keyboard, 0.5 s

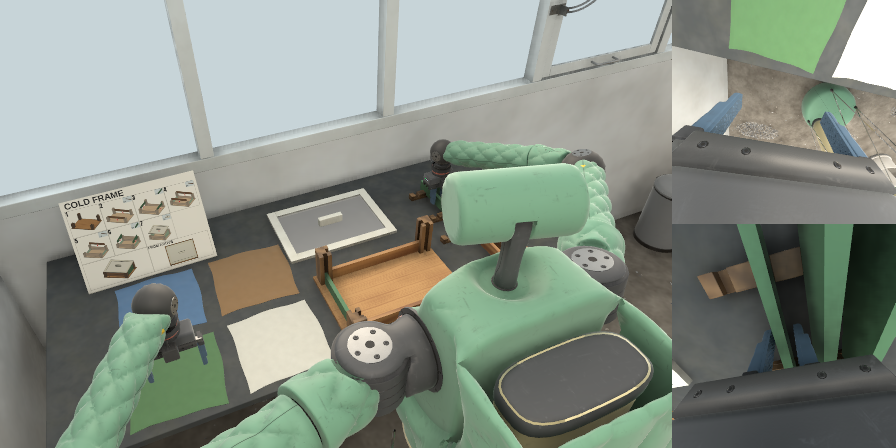R 352 1204 1602, 0 100 0, 92 0 39, 27. L -384 1003 721, 1 100 0, 92 0 39, 110. Base. Camera 1235, -2 63 77, 100 3 0

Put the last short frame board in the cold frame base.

R> x27
